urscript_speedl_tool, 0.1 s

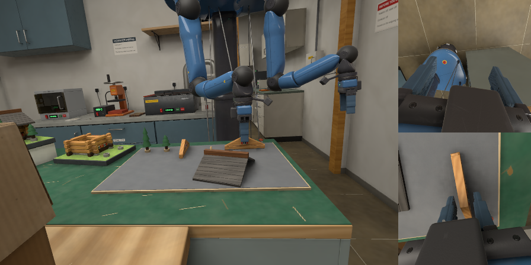R 155 217 775, 0 100 0, 10 0 99, 32. L 622 161 901, 6 100 -6, -36 -4 -93, 94. Base. Camera 271, -2 23 97, 100 7 0

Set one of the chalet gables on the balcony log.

speedl(in_tool([0.001, 0.000, 0.015, -0.02, -0.01, 0.00]), a=5) # right
rq_move(209) # right
speedl(in_tool([0.000, 0.000, 0.000, 0.00, 0.00, 0.00]), a=5) # left
rq_move(0) # left
set_base([0.000, 0.000, 0.00])
